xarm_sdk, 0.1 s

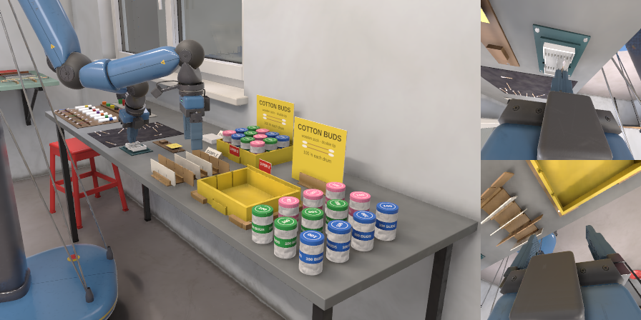R 483 -416 162, 0 0 -100, 0 -100 0, 94. L 344 70 44, -13 41 -90, -95 -33 -1, 1. Base. Camera 275 -1599 511, 26 91 -32, 96 -28 -1
right.set_servo_cartesian([482.9, -416.3, 161.9, 180.0, 0.0, 0.0])
right.set_gripper_position(850)
left.set_servo_cartesian([343.7, 69.9, 43.8, -179.4, 25.5, -70.7])
left.set_gripper_position(5)
base.move(0.0, 0.0, 0.0)

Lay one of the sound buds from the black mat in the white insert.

right.set_servo_cartesian([483.0, -416.2, 161.8, 180.0, 0.0, 0.0])
left.set_servo_cartesian([337.9, 62.5, 41.2, -179.8, 25.2, -70.1])
left.set_gripper_position(2)
base.move(-0.1, -0.2, 0.0)
